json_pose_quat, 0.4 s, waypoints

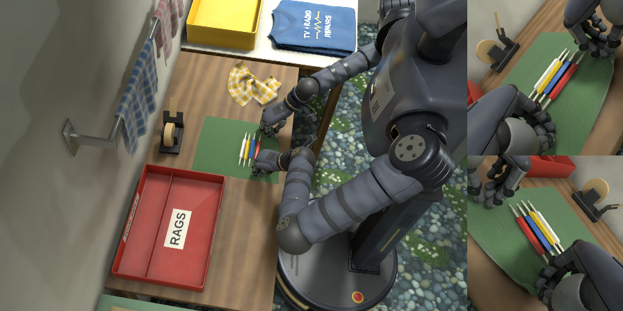R 345 -192 793, 1 1 -100, 93 37 1, 0, tips 15 45 121, 21 52 124, 4 53 123, -12 52 122, -27 53 109. L 355 -32 802, 3 -1 -100, -87 48 -4, 0, tips 15 -39 124, 21 -55 126, 4 -54 125, -12 -55 121, -28 -56 110. Base. Camera 427 765 2099, 3 -54 -84, -99 -10 3
{"right": {"position": [0.345, -0.192, 0.793], "rotation": [0.002, 0.563, 0.826, 0.005], "gripper": 0.000, "thumb": [0.015, 0.045, 0.121], "index": [0.021, 0.052, 0.124], "middle": [0.004, 0.053, 0.123], "ring": [-0.012, 0.052, 0.122], "little": [-0.027, 0.053, 0.109]}, "left": {"position": [0.355, -0.032, 0.802], "rotation": [0.011, -0.508, 0.861, -0.015], "gripper": 0.000, "thumb": [0.015, -0.039, 0.124], "index": [0.021, -0.055, 0.126], "middle": [0.004, -0.054, 0.125], "ring": [-0.012, -0.055, 0.121], "little": [-0.028, -0.056, 0.110]}, "base": [0.000, 0.000, 0.000]}

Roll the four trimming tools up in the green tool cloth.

{"right": {"position": [0.344, -0.194, 0.788], "rotation": [0.000, 0.564, 0.826, 0.002], "thumb": [0.017, 0.056, 0.117], "index": [0.020, 0.046, 0.121], "little": [-0.028, 0.055, 0.109]}, "left": {"position": [0.348, -0.026, 0.802], "gripper": 0.033, "thumb": [0.015, -0.022, 0.125], "index": [0.021, -0.071, 0.126], "middle": [0.004, -0.071, 0.126], "ring": [-0.012, -0.069, 0.121], "little": [-0.028, -0.073, 0.110]}}
